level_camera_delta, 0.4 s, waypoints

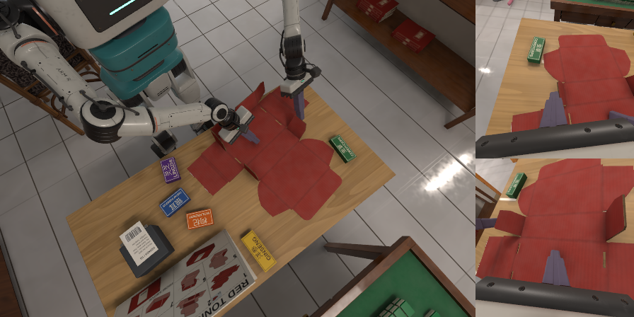R 64 812 363, 53 85 -2, -65 39 -65, 0. L 237 761 440, 26 86 -45, -70 -15 -70, 0. Base. Camera 1600, -1 94 33, 100 1 0

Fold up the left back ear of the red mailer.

R498510501500500502500 L463503464497500503500 B500500500
